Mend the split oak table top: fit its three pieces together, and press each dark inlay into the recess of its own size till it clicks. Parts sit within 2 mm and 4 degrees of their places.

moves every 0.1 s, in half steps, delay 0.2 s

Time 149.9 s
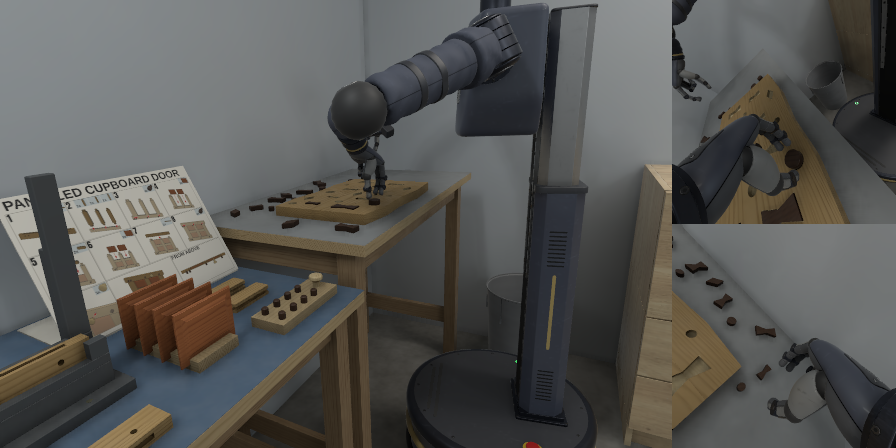C516 R527543650500600500404500530050t515514624i523580625m506579625r490540566l479539560e628482663 L523560531499600499447499415038t515480624i524428626m507428625r490459562l478459556e511506433

L487484458473500518500r500500502
L490492466475500516500l501502503
L493498483483500511500
Ll501500501
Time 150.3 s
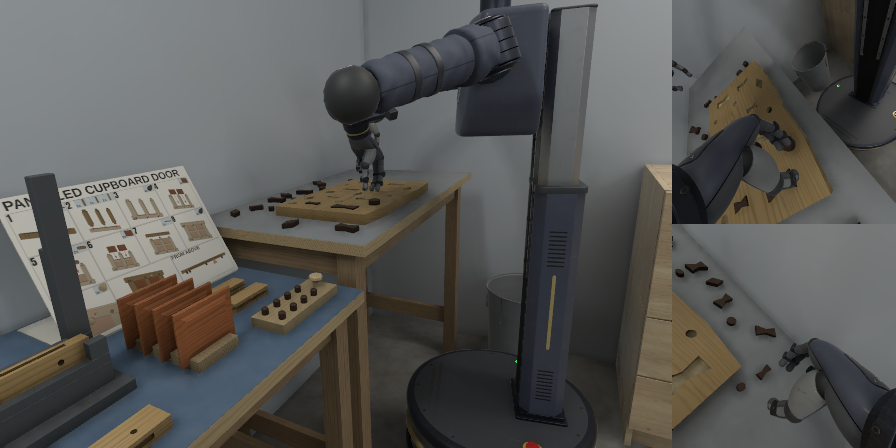C516 R527543650500600500404500530050t515514624i523580625m506579625r490540566l479539560e628482663 L520555522487597480448476418037t515480624i524428626m507428625r490460566l478459557e508500434

L500500500l501500500
hold
Li500499500
Lt515494500i501488500m500495501r500500501
Lt540473492i502470497m500473503r500502514l500502505
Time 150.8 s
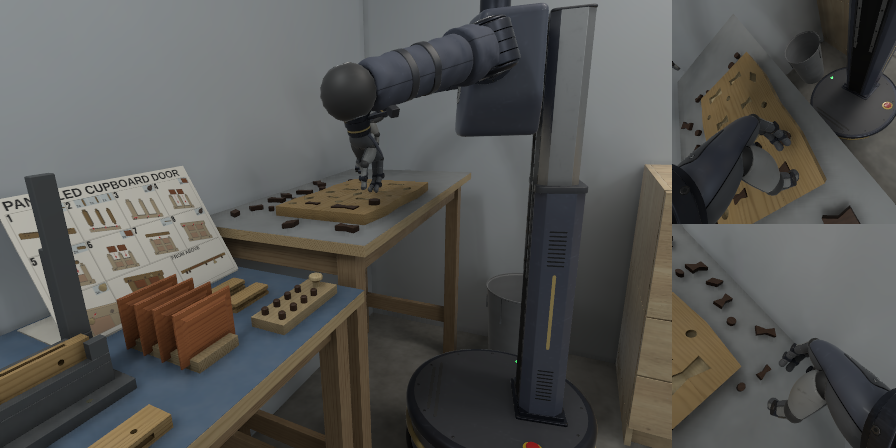C516 R527543650500600500404500530050t515514624i523580625m506579625r490540566l479539560e628482663 L520554521484596475449471419037t515480624i524427626m507428625r490460566l479461559e507498436

Lt550453477i502449485m499449497r496476546l496494528
Lt534440461i502445473m498437482r492425547l488460544
Lt500441457m498451476r493396511l476425524
Lt488461470m498478486l483430499
